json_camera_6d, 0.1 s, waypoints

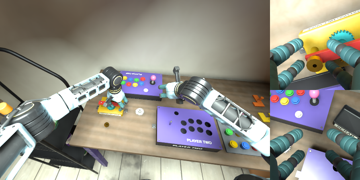R 155 -1 601, -12 -2 99, 98 -14 11, 33, tips 19 -25 131, 19 24 131, -19 24 131, -19 -24 131. L -95 84 707, 0 63 77, -89 -36 29, 32, tips 18 24 131, 19 -24 131, -19 -24 131, -19 24 131. Base. Head -7 50. Camera 681, 0 -64 -77
{"right": {"position": [0.155, -0.001, 0.601], "rotation": [-0.135, -0.990, -0.033, 0.984, -0.138, 0.114], "gripper": 0.033, "thumb": [0.019, -0.025, 0.131], "index": [0.019, 0.024, 0.131], "middle": [-0.019, 0.024, 0.131], "ring": [-0.019, -0.024, 0.131]}, "left": {"position": [-0.095, 0.084, 0.707], "rotation": [-0.459, 0.687, -0.564, -0.889, -0.357, 0.288], "gripper": 0.032, "thumb": [0.018, 0.024, 0.131], "index": [0.019, -0.024, 0.131], "middle": [-0.019, -0.024, 0.131], "ring": [-0.019, 0.024, 0.131]}, "base": [0.000, 0.000, 0.000], "head": [-0.120, 0.879]}

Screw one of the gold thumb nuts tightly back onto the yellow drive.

{"right": {"position": [0.155, -0.001, 0.601], "rotation": [-0.135, -0.990, -0.033, 0.984, -0.138, 0.114], "gripper": 0.033, "thumb": [0.019, -0.025, 0.131], "index": [0.019, 0.024, 0.131], "middle": [-0.019, 0.024, 0.132], "ring": [-0.019, -0.024, 0.131]}, "left": {"position": [-0.075, 0.083, 0.709], "rotation": [0.607, 0.612, -0.507, -0.795, 0.467, -0.387], "gripper": 0.032, "thumb": [0.018, 0.024, 0.131], "index": [0.019, -0.024, 0.131], "middle": [-0.019, -0.023, 0.130], "ring": [-0.019, 0.025, 0.131]}, "base": [-0.001, 0.000, 0.001], "head": [-0.113, 0.877]}
